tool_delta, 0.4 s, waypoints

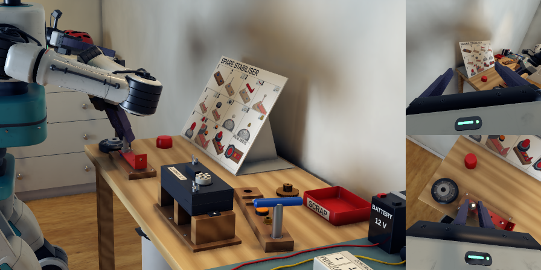R -214 484 1632, 30 90 31, 71 1 -70, 27. L -333 290 1980, 93 17 -34, -29 -24 -93, 128. Base. Camera 560, 0 28 96, 100 -2 0

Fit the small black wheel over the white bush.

R530477455506501488532 L500500500 B500500500
